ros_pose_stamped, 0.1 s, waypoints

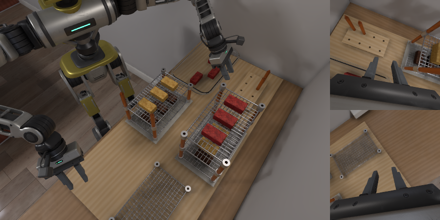R 566 -256 187, 50 -4 -87, -8 -100 0, 36. L 505 439 185, 49 24 -84, 44 -90 0, 36. Base. Camera 840 -101 828, -44 28 -85, 56 83 -1
right_pose: {position: {x: 0.5665, y: -0.2556, z: 0.1867}, orientation: {x: 0.965, y: -0.037, z: 0.259, w: 0.009}}
right_gripper: {position: 0.0359}
left_pose: {position: {x: 0.5050, y: 0.4387, z: 0.1853}, orientation: {x: -0.933, y: -0.218, z: -0.279, w: 0.066}}
left_gripper: {position: 0.0357}
base: {forward: 0.0000, left: 0.0000, turn_left: 0.000}

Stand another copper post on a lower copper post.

right_pose: {position: {x: 0.5663, y: -0.2553, z: 0.1870}, orientation: {x: 0.965, y: -0.034, z: 0.261, w: 0.010}}
left_pose: {position: {x: 0.5348, y: 0.5079, z: 0.1680}, orientation: {x: -0.923, y: -0.251, z: -0.284, w: 0.075}}
base: {forward: 0.0000, left: 0.0000, turn_left: -0.001}
